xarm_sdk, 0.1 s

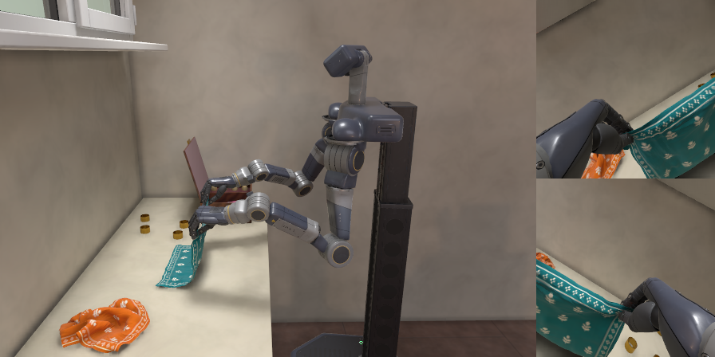R 574 29 994, 47 29 -83, 83 18 53, 0, tips 16 46 123, 23 53 126, 5 49 126, -12 47 122, -27 49 109. L 539 287 994, 53 -15 -83, -85 -4 -53, 0, tips 15 -42 125, 22 -53 126, 6 -47 124, -12 -47 122, -28 -49 109. Base. Camera 181 1463 1542, 10 -95 -29, -99 -11 0
right.set_servo_cartesian([574.5, 29.3, 994.4, 147.5, -8.7, 108.1])
right.set_gripper_position(0)
right.move_thumb(15.9, 45.9, 123.4)
right.move_index(22.7, 52.8, 126.4)
right.move_middle(5.2, 49.4, 125.5)
right.move_ring(-12.3, 46.7, 121.9)
right.move_little(-27.2, 49.1, 109.5)
left.set_servo_cartesian([538.9, 286.8, 994.3, -147.4, -8.5, -92.7])
left.set_gripper_position(0)
left.move_thumb(15.0, -42.0, 124.7)
left.move_index(21.7, -52.6, 126.4)
left.move_middle(5.7, -47.2, 124.4)
left.move_ring(-12.5, -47.2, 121.7)
left.move_little(-27.6, -48.9, 108.8)
base.move(0.0, 0.0, 0.0)

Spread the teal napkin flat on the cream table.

right.set_servo_cartesian([554.9, 26.2, 974.2, 147.7, -8.7, 108.1])
right.move_thumb(21.0, 81.8, 101.1)
right.move_index(17.7, 25.6, 112.7)
right.move_middle(4.9, 37.0, 118.5)
right.move_ring(-12.3, 47.1, 121.5)
right.move_little(-27.1, 49.4, 109.4)
left.set_servo_cartesian([520.2, 283.8, 974.6, -147.5, -8.6, -92.7])
left.move_thumb(20.7, -82.6, 100.6)
left.move_index(18.5, -26.8, 112.9)
left.move_middle(4.8, -36.8, 118.4)
left.move_little(-27.5, -48.8, 108.8)
base.move(0.0, -0.1, 0.0)
